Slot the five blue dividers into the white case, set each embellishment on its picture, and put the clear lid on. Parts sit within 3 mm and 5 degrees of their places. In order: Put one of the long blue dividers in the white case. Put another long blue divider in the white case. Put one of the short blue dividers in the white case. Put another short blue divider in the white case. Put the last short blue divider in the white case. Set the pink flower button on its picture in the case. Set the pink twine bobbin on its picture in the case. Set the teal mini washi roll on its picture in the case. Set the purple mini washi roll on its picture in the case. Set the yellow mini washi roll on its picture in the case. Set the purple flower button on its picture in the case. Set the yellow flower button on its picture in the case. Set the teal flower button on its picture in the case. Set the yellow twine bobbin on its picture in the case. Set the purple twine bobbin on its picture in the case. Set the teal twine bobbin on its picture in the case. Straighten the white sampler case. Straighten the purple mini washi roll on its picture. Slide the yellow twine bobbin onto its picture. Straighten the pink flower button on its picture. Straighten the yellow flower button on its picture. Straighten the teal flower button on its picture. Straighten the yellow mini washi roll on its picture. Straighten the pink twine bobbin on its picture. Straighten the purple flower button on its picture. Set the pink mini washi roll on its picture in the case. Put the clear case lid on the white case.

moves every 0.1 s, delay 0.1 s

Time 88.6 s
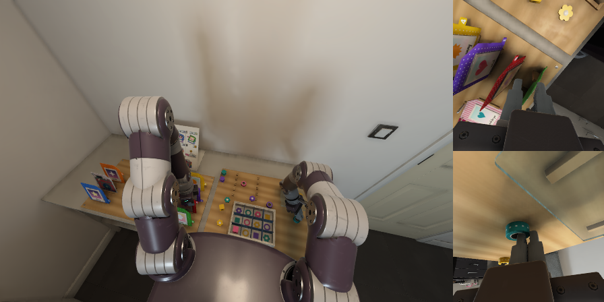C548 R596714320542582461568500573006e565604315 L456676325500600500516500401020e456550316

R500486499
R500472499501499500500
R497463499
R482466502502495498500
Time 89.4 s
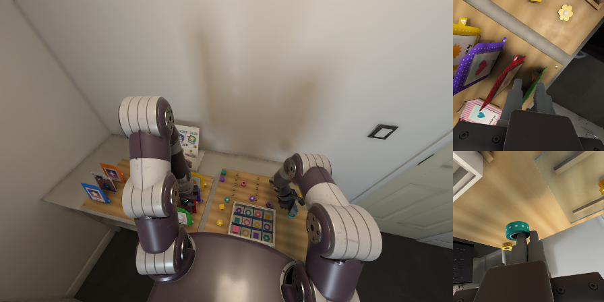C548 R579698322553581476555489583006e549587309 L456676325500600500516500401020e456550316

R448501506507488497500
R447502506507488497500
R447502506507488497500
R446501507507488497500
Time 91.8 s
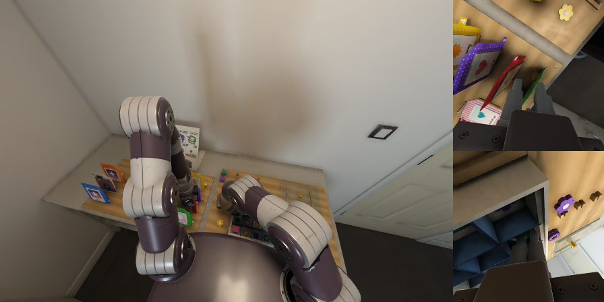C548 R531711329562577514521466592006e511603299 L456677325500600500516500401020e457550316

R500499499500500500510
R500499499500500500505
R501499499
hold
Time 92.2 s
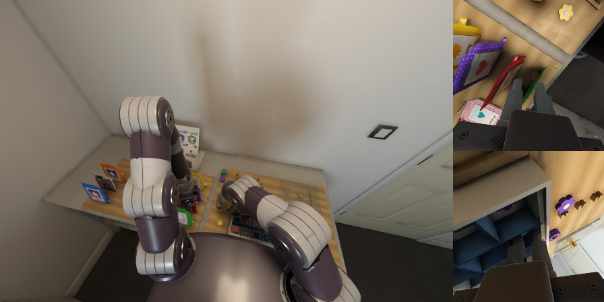C548 R531711330562577514521466592011e511603300 L456677326500600500516500401020e457550316

R501497499
R501487499
R501475499500499500503
R505470501497497501500
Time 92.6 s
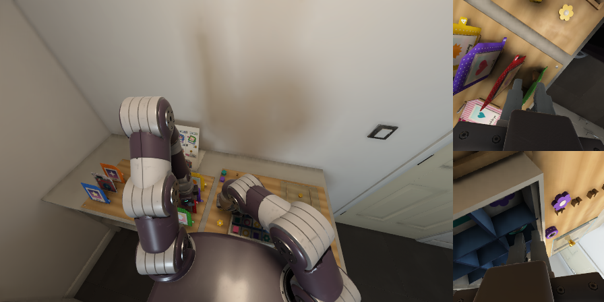C548 R531706329562577515520466592014e512598298 L456677325500600500516500401020e457550316

R511472504493494502500
R520485510490492502500
R527499515488491501500
R531506516487491501500
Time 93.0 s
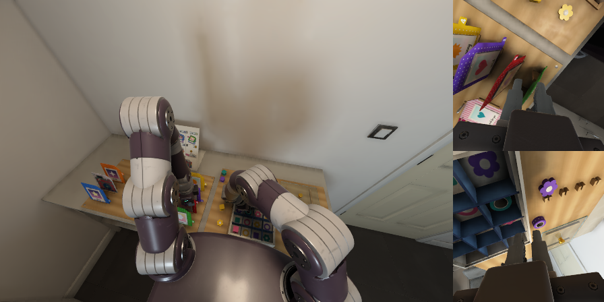C548 R538699334559580510511479597014e519591302 L456677326500600500516500401020e456550317

R531507516487490501500
R527507514489491500500
R523506512491492499500
R516504508494494499500
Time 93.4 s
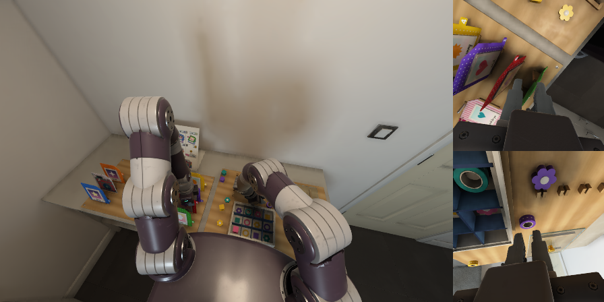C548 R549703340557582503499497600014e527593309 L456677325500600500516500401020e456550316

R510502505497496500500
R505500502499498500500
hold
hold
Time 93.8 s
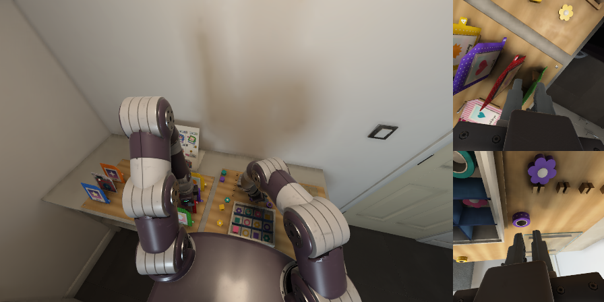C548 R552703341557582503495500600014e529594310 L456677325500600500516500401020e456550316

hold
R505503499
R511509499
R520517499
R525521500
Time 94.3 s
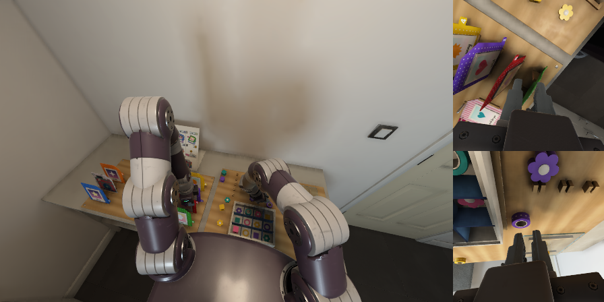C548 R557707342557582503495500600014e532598312 L456677325500600500516500401020e457550316

R519519500
R510516499
R504509499
R501504499
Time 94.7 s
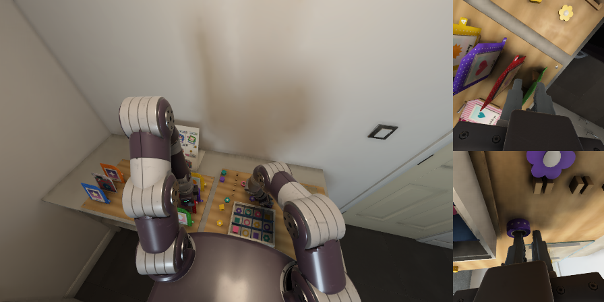C548 R562714342557582503495500600014e535603313 L456677325500600500516500401020e456550316

hold
hold
hold
R501499499500500500496
hold
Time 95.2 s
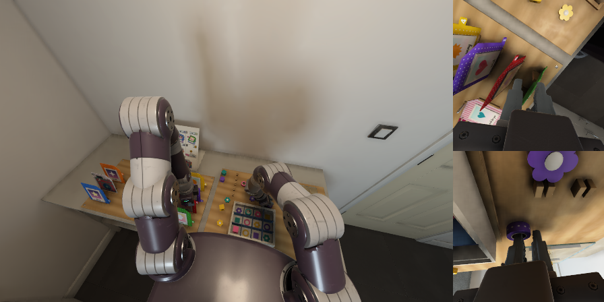C548 R562714342557582503495500600014e535604313 L456677325500600500516500401020e456550316

R500499499500500500497
hold
R501500499500500500497
R501500499
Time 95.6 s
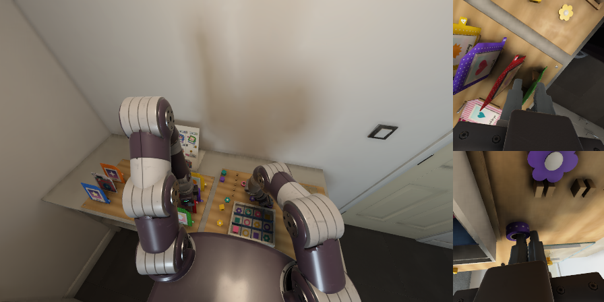C548 R562714342557582503495500600004e535604313 L456677325500600500516500401020e456550316

hold
hold
R501494499
R501486499500500500505
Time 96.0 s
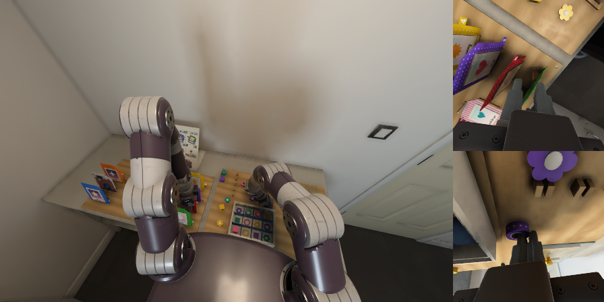C548 R562713342557582503495500600004e535603313 L456677325500600500516500401020e456550316

R500472499501501500500
R499462495502502500500
R496465481507506500500
R492478466512510500500
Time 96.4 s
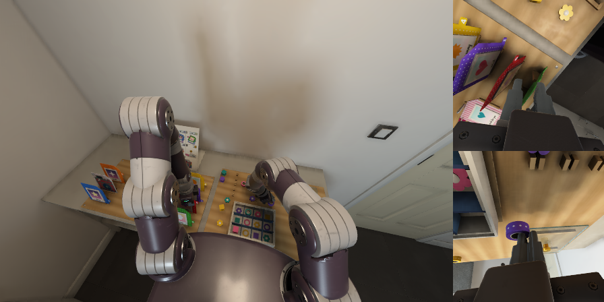C548 R561701339557582505499495600004e535590308 L456677325500600500516500401020e456550316

R489490455515512499500
R488498451514512499500
R489502452513511498500
R491503457512510498500
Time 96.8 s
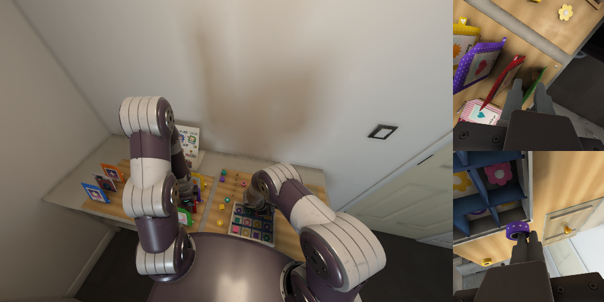C548 R556699320560579513514474596004e529587296 L456677326500600500516500401020e456550316

R493502468508507499500
R496501479504504499500
R499500490
R500500496
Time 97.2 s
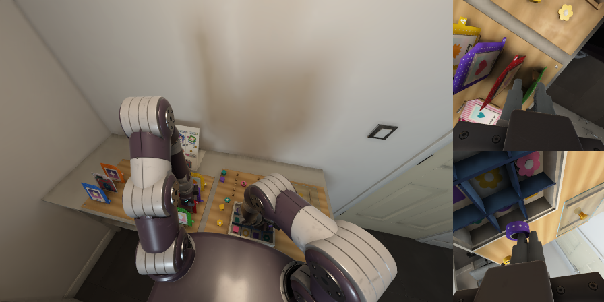C548 R554699311562577515520466592004e525587291 L456677326500600500516500401020e456550317

hold
hold
R500506498
R499513497501500500500
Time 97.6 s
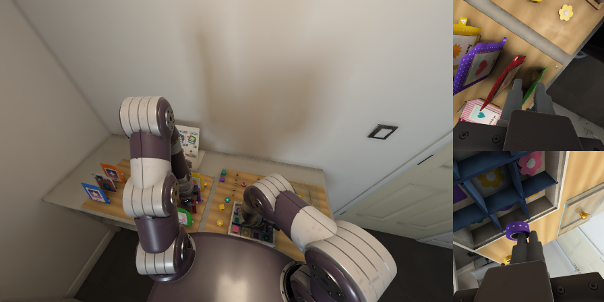C548 R554700311562577514520466592004e525588291 L456677326500600500516500401020e456550316

R499519498
R500521499
R501518500
R501513500
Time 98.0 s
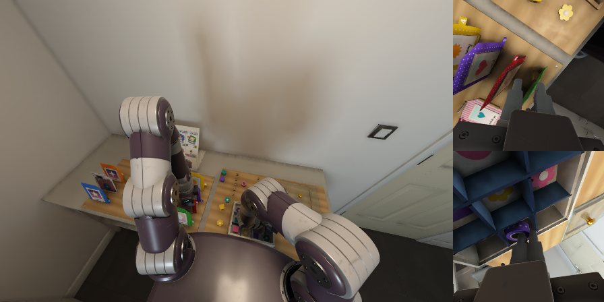C548 R554709311563576515520466592004e523596292 L456677326500600500516500401020e456550316

R500508500
R500504500
hold
R500500499
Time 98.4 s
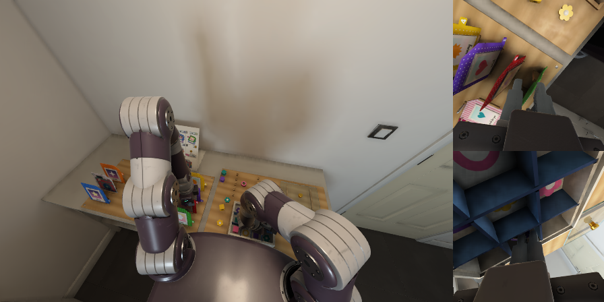C548 R554711311562577515520466592004e523598293 L456677326500600500516500401020e456550316

hold
hold
R501500499500500500510
R501500499500500500505
hold
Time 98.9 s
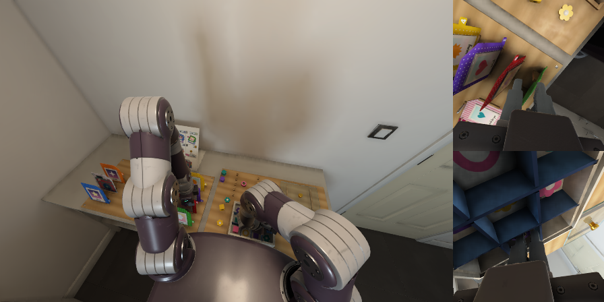C548 R554711311562577515520466592008e523599293 L456677326500600500516500401020e456550316

R500499499
R500497499
R500487499
R502475498500501501506
R509468493498505501500
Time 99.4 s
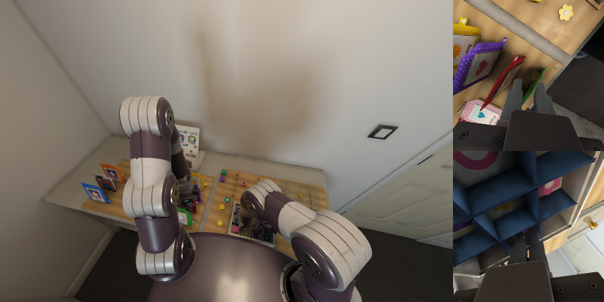C548 R554708311562577515520466592008e524593292 L456677325500600500516500401020e456550316

R519470487495511501500
R532482480493516502500
R541496475493518503500
R544504473493518503500
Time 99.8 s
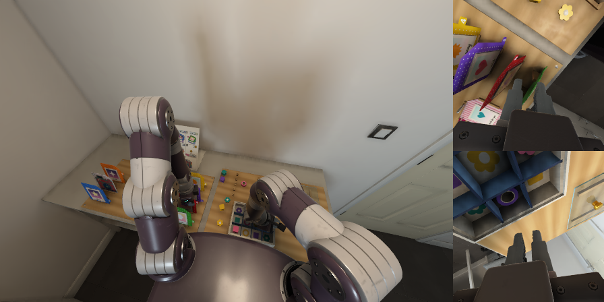C548 R561698307561579502533472590014e531585293 L456677326500600500516500401020e457550317

R545505472492519503500
R544505471493519504500
R543505471493518504500
R543505472494518505500
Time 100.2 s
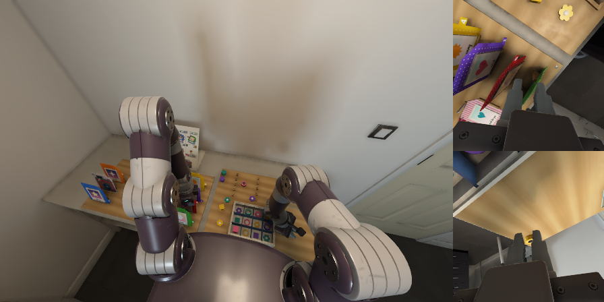C548 R581701294552582476560485578014e553585299 L456677326500600500516500401020e456550316

R543504473494519505500
R540504474494517505500
R535504476495515504500
R525502483497511503500
